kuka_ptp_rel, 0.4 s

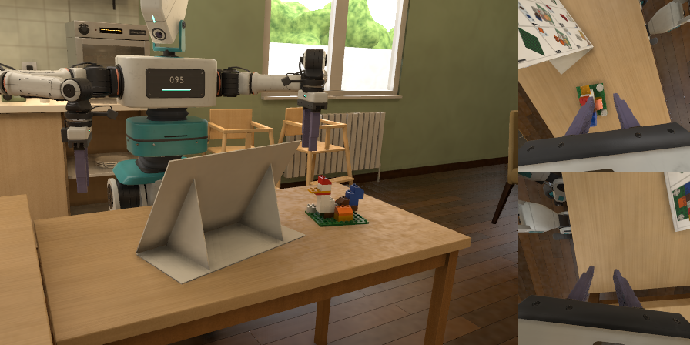R joints 98 78 -98 126 -89 88 -30, 349 -333 118, 0 0 -100, 97 -22 0, 46. L joints 93 53 -76 92 -88 106 -64, 489 314 219, 1 0 -100, -97 23 -1, 46. Torso joints 273. Base. Camera 1598 -479 482, -84 47 -26, 48 88 4

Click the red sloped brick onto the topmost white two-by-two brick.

R: PTP_REL {A1 0.56, A2 -0.06, A3 -1.95, A4 0.02, A5 -0.73, A6 -1.21, A7 0.06}
L: PTP_REL {A1 0.11, A2 1.69, A3 -0.46, A4 3.32, A5 0.90, A6 -0.50, A7 1.73}
SET_torso({t1 6.5})
